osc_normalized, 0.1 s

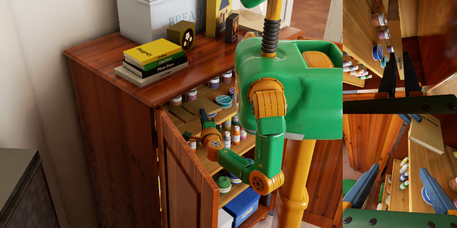R 73 -265 1026, 72 50 -49, 67 -68 29, 80. L 228 -162 1043, 16 -98 -6, -4 -6 100, 11. Camera 254 989 1814, 6 -83 -56, -100 -6 -3

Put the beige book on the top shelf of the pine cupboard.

[0.000, 0.000, 0.000, 0.000, 0.000, 0.000, -1.00, 0.019, -0.049, -0.050, -0.036, 0.020, 0.053, 1.00]
